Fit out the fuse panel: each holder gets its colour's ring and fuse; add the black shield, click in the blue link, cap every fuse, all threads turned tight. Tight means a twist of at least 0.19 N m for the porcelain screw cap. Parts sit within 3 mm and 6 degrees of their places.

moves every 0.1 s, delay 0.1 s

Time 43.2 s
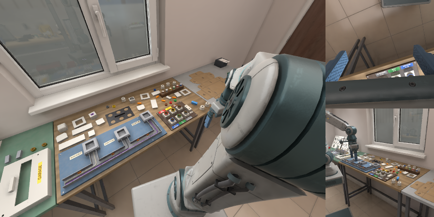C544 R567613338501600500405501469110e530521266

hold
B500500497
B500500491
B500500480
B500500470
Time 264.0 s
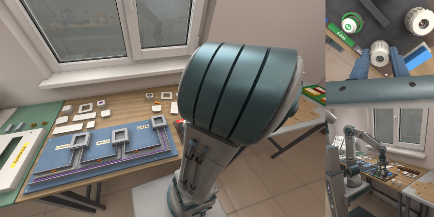C544 R568624336500600499550500586033e520521277

R501501500500560500500
R501501500500560500500
R501501500500551500500
R500500500500529500500
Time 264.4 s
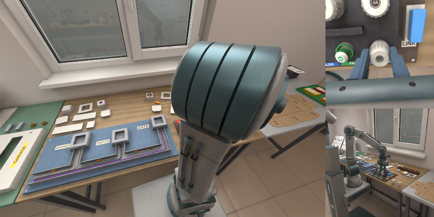C544 R568624336500600499599500516034e518521279

R500500500500510500500
hold
hold
R500500500500502500513
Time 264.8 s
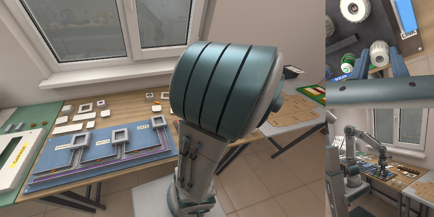C544 R568624336500600500600500491032e518521279

hold
R500500500500501500500
hold
R500496500
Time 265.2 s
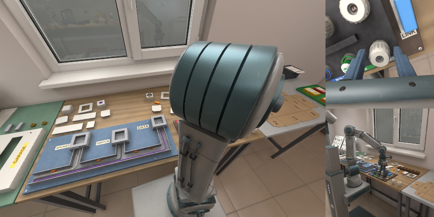C544 R568624336500600500600500490045e518521279

R500488500500498500500
R504483500500496500500
R512485501500495500500
R524489504500494500500
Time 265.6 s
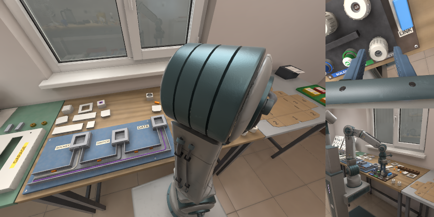C544 R570619336500600500600500494045e516521278

R539494506500491500500
R549497507500488500500
R554499508500487500500
R555500508500486500500e557506502
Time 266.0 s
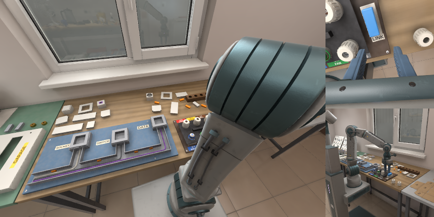C544 R587616339500600500600500509045e530521280

R556500508500486499500e557510501
R556502508500487499500
R553506508500488500500
R546511507500490500500
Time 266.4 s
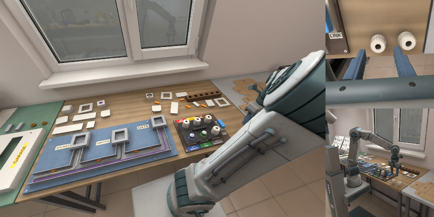C544 R611617342500600499596500529045e555525281

R531516505500494499500
R515517503501497499500
R506510501
hold
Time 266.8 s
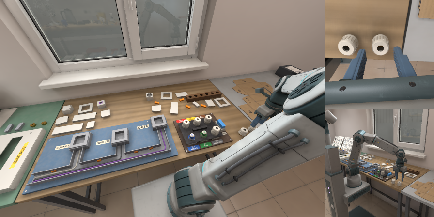C544 R623623343500600500593500536045e569531283

hold
hold
hold
R499507500e505502499
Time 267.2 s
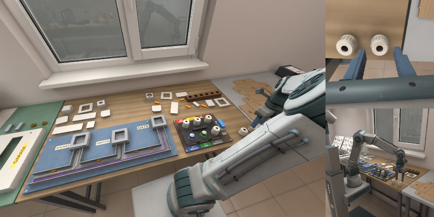C544 R623623344500600500593500536045e569531283

R500514500e508504500
R501517500e508505501
R500516501e507504502
R499513500e505503502
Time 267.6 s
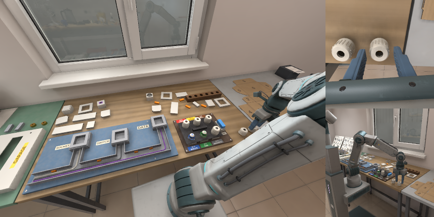C544 R623629344500600500593500536045e572533283

R500508500e504502501
R500504500
hold
hold
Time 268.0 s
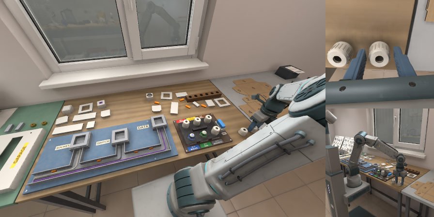C544 R623632344501600500593499536045e574534283

R500500500500500500460
R500500500500500500460
R500500500500500500468
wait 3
R499489500
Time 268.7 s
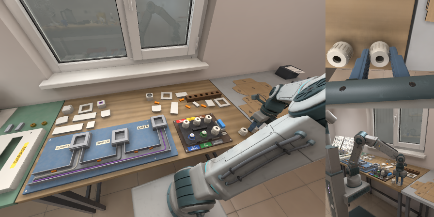C544 R624632344501600500593499536032e574534283

R498476500
R491464498
R482459496
R468463494
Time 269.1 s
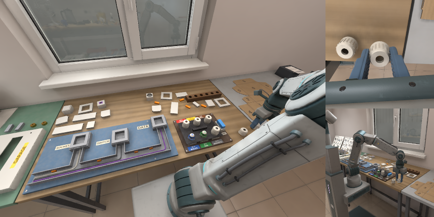C544 R622623343501600500593499536032e568531282

R455474492
R448487490
R446495489
R445499490
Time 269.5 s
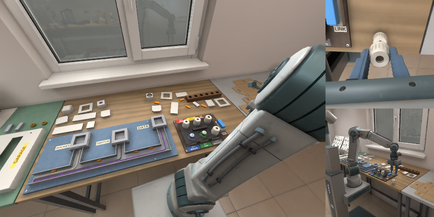C544 R604611340501600500593499536032e547523280

R445500490
R445500490e436501501
R445500490
R445500490
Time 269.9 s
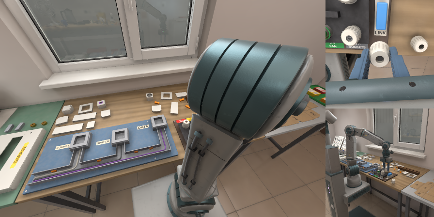C544 R580611336501600500593499537032e520521280

R445499490
R450499490
R456500491499498501500e457515486
R468500494499489501500
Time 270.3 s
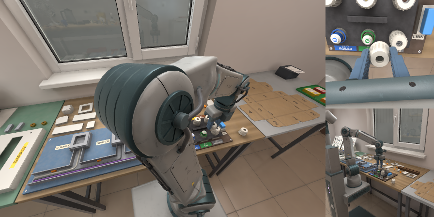C544 R557611332501600500593499536032e494526275

R478500496500477501500
R487500498500461501500
R493501499500448500500
R496501499500443500500e519493482
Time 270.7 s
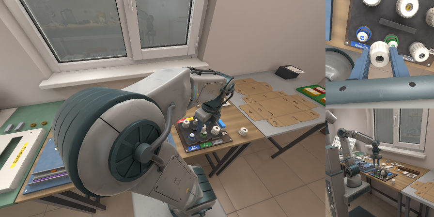C544 R546611330501600500575500566032e488529268

R496500499500443500500e517495485
R495500499500442500500e518495485
R496500499500442500500e518496486
R496500499500442500500e518497488
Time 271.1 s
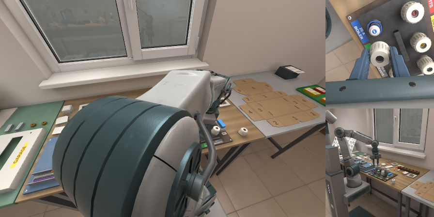C544 R544612329501600500499500600032e497526260

R496500500500442500500e517497489
R497500499500442500500e516498490
R496501499500442500500
R496501499500442500500
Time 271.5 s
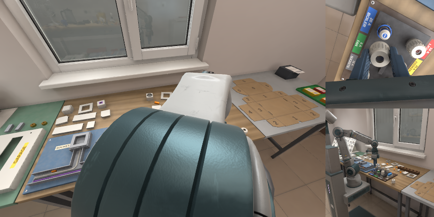C544 R542612329501600500422501563032e504525255

R496500500500442500500
R496500500500442500500e513499493
R496501499500442500500e512499494
R496501499500442500500e513499493
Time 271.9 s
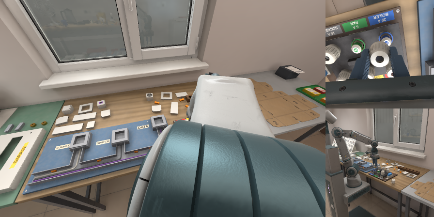C544 R540612329501600500402501481032e511524251

R496501499500442500500e514500494
R496501499500442500500
R496502499500442500500
R497502499500442500500
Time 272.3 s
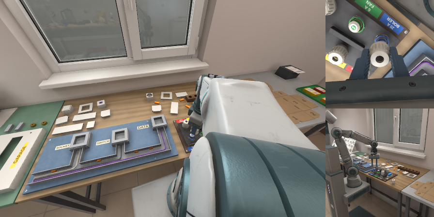C544 R539613329501600500452500412032e517524249

R497503500500442500500
R498504500501442500500
R499505500501446500500e512500499
R500503500500466500500e505500501
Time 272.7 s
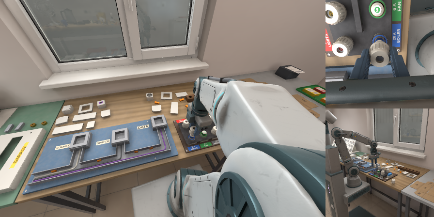C544 R537614328501600500536500407032e524524247

R500501500500488500500
R500500500500498500500
hold
hold
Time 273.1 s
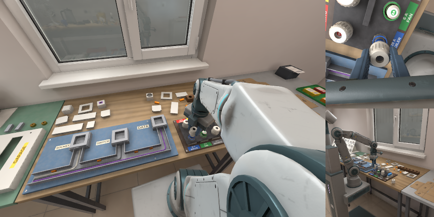C544 R537615328501600500563500422032e526524247

R500501500
R501503500
R501507500
R500510500
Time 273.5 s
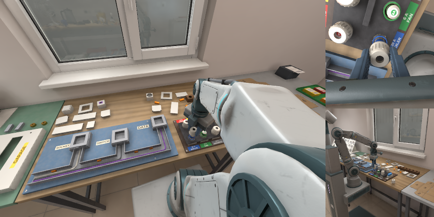C544 R537616329501600500563500422032e526524248

R500511500
R500510500
R500509500
R500507500500504500500
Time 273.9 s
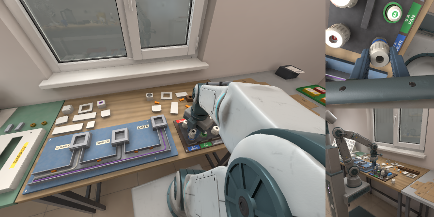C544 R537620328501600500563500422032e526523250

R500505500500525500500
R500502500500547500500
R500502500500558500500
R500502500500560500500
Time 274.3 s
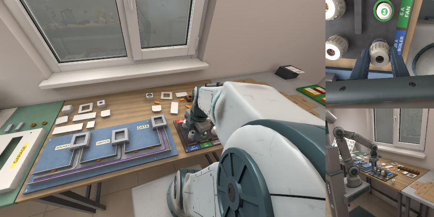C544 R537622329501600500532500405032e524523251

R500502500500560500500e485499505
R500502500500561500500
R500502500500561500500
R500502500500560500500
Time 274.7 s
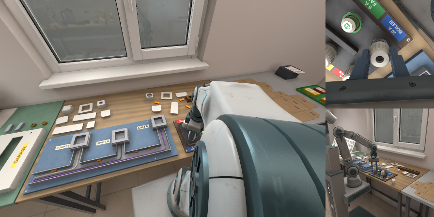C544 R537622328501600500446501416032e519523253

R500502500500560500500
R500502500500561500500e484502505
R500502500500561500500
R500502500500561500500
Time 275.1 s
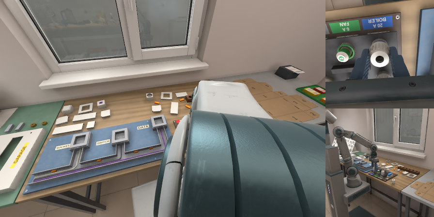C544 R537622328501600500401501490032e513523254

R500502500500561500500
R500502500500560500500e483502507
R500502500500560500500
R500502501500561500500
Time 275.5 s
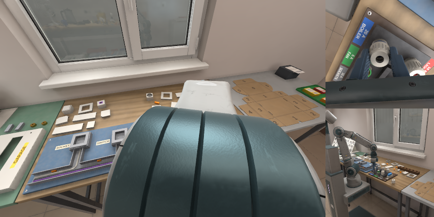C544 R537622328501600500430501572032e506524256

R500502501500561500500e479505509
R500502501500561500500
R501502500500561500500
R501502500500560500500e474507513
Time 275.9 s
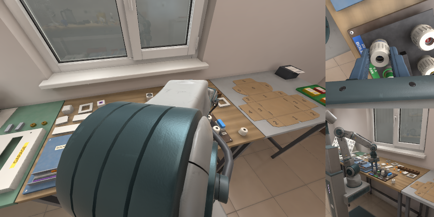C544 R537622328501600500513500599032e497526260

R501502500500560500500
R501502501500561500500
R501502500500561500500e467515521
R501502500500556500500
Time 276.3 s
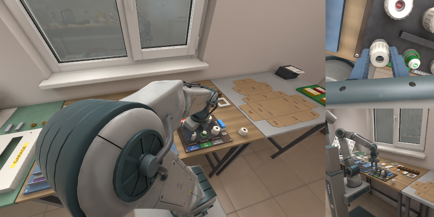C544 R537623328500600500586500552032e486530266

R500501500500535500500
R500501500500513500500
R500501500500503500500
hold
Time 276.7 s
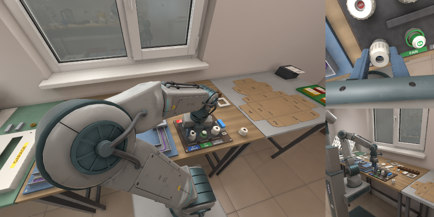C544 R537623328500600500600500501032e477534271

R500501500500500500511
hold
hold
hold
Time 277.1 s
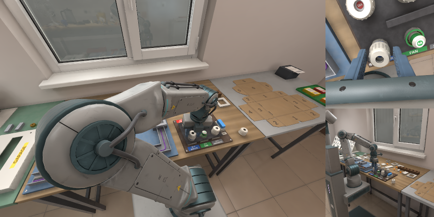C544 R537623328501600500600499500043e477535271

R500500500500496500500
R500500500500475500500
R500499500500453500500
R501499500500443500500e531485482
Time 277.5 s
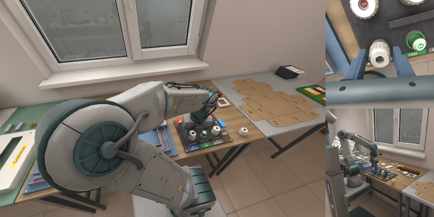C544 R537623328501600500599499516043e480533269

R501499500500441500500
R500500500500441500500
R500500500500441500500
R500500500500440500500e523494490
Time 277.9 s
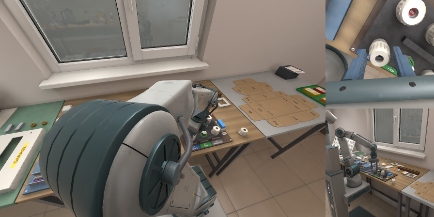C544 R537623328501600500551500586043e493527262

R500500500500440500500
R500500500500441500500
R500500500500441500500
R500500500500441500500e516497495
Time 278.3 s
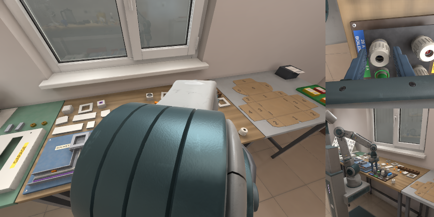C544 R537623328501600500465500593043e503525257

R500500500500441500500
R500500500500440500500
R500500500500440500500
R500500500500441500500
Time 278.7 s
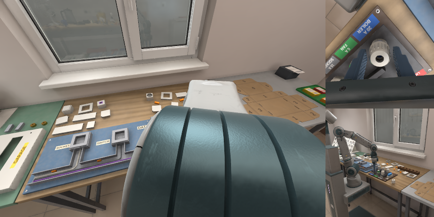C544 R537623328500600500405500531043e511524255

R500500500500441500500e511500497
R501500500500441500500
R500500500500441500500
R500500500500440500500
